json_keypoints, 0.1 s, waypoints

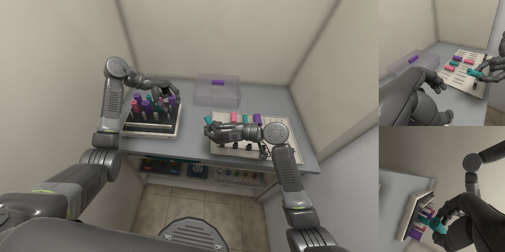R 457 -13 159, 73 57 -39, -63 78 -5, 19, tips 14 27 124, 24 61 126, 6 61 125, -10 42 56, -22 42 51. L 501 155 210, -29 -48 -83, -76 64 -10, 41, tips 15 -19 124, 23 -74 125, 6 -75 125, -10 -41 65, -21 -39 59. Base. Head 9 51. Camera 67 13 642, 62 10 -78, 16 -99 0
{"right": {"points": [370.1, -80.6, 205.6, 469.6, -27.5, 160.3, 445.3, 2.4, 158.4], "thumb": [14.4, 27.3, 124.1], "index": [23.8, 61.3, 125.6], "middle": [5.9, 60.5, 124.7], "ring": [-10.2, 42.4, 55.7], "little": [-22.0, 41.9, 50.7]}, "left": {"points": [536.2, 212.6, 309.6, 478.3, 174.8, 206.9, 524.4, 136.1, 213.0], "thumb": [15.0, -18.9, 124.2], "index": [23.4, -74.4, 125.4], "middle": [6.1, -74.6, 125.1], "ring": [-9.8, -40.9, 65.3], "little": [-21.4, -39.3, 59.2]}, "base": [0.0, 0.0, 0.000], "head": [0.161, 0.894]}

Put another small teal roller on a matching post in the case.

{"right": {"points": [352.3, -46.8, 214.7, 439.6, 32.2, 189.0, 421.7, 47.4, 185.7], "thumb": [16.4, 44.9, 118.9], "index": [21.8, 51.6, 122.4], "middle": [5.9, 54.5, 122.7], "ring": [-10.3, 43.2, 55.9], "little": [-21.0, 40.2, 52.2]}, "left": {"points": [512.4, 168.2, 319.4, 443.7, 114.4, 231.6, 489.5, 75.8, 240.3], "thumb": [15.0, -19.4, 124.2], "index": [23.4, -74.3, 125.4], "middle": [6.0, -74.1, 125.1], "ring": [-9.9, -39.9, 66.0], "little": [-21.3, -39.4, 60.0]}, "base": [0.5, 0.6, 0.000], "head": [0.158, 0.894]}
